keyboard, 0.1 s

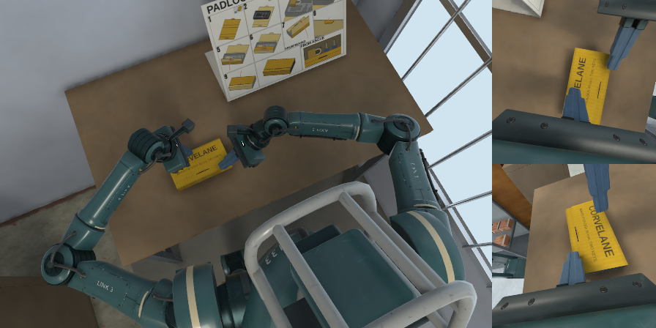R -51 978 296, -65 68 -34, -42 5 91, 0. L -150 948 322, 30 92 24, 41 10 -91, 0. Base. Camera 1030, 1 96 29, 100 -1 0

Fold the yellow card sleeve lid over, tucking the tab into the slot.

R> d13 r12 s2 z40 L> a4 r13 s12 z40
